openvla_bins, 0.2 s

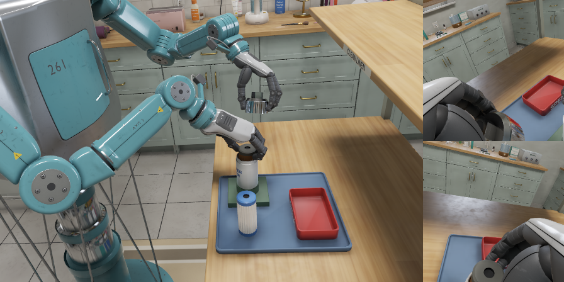R 81 20 801, 29 55 78, 87 18 -45, 34, tips 15 24 124, 21 73 125, 4 73 124. L 116 -92 887, -4 99 15, -95 -8 30, 50, tips 15 -14 124, 21 -78 125, 3 -79 125. Base. Camera 1378, -9 -85 -51

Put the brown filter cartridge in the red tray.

128 125 127 128 128 128 51 128 129 128 128 126 128 128 127 128 128 128 128 128 128 128 94 128 128 128 128 128 128 128 128 128 128 128 128
